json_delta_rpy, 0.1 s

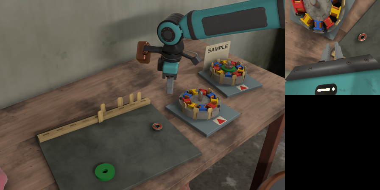R 516 -423 96, -1 -1 -100, 43 90 -1, 15. Camera 855 439 710, -22 -79 -57, -96 26 0

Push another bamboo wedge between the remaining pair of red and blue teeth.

{"arm": {"position": {"x": 23.3, "y": 1.3, "z": -1.0}, "rotation": {"roll": 0.0, "pitch": 0.2, "yaw": 3.3}}}
